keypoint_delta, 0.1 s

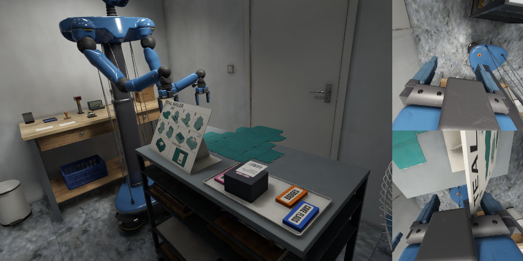R -189 303 1302, 0 100 0, -81 0 -58, 94. L 23 372 1750, 0 100 0, -81 0 -58, 94. Base. Camera 500, -3 33 94, 100 9 0

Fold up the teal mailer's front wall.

R500500500501500501501501500 L500500500 B500502500
